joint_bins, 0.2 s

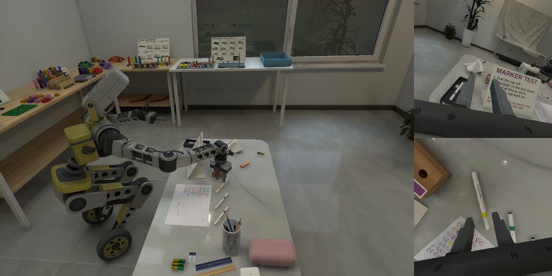R joints 73 61 -74 58 82 -86 -22, 492 -509 67, 0 0 -100, 32 -95 0, 33. L joints 39 52 -48 129 24 -32 48, 483 74 244, 74 -66 -13, -64 -75 13, 28. Torso joints 36. Base. Camera -189 -1317 919, 52 70 -49, 79 -61 -4

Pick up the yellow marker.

127 128 128 127 128 129 128 76 128 128 128 128 128 128 128 66 128 128 128 128
